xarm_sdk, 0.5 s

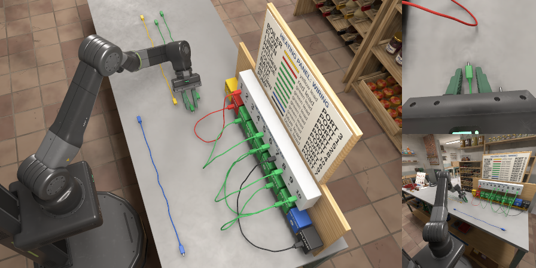R 632 184 18, -1 -62 -79, -100 2 0, 26. Base. Camera 377 -622 1178, 18 49 -85, 94 -35 0
arm.set_servo_cartesian([631.7, 184.2, 17.8, -179.9, -38.1, -91.1])
arm.set_gripper_position(199)
base.move(0.0, 0.0, 0.0)

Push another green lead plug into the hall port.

arm.set_servo_cartesian([632.3, 184.1, 17.7, -180.0, -38.2, -91.1])
arm.set_gripper_position(0)
